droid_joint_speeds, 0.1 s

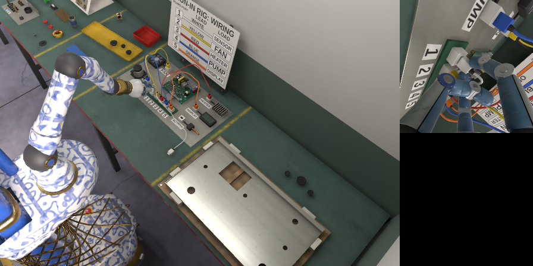R joints -13 42 9 115 41 -32 -28, 637 139 867, 76 -2 -65, 65 0 76, 23, tips 0 29 103, 14 5 147, -15 3 147. Torso joints 522. Base. Camera 64 -827 2118, 38 41 -83, 73 -69 0

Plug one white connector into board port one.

[0.16, 0.14, 0.18, 0.24, -0.63, -0.70, 0.47, 0.94, 0.000, 0.000, 0.000, 0.000, 0.000, 0.000, 0.000, 0.000, 0.000, 0.000, 0.000, 0.000, 0.00]
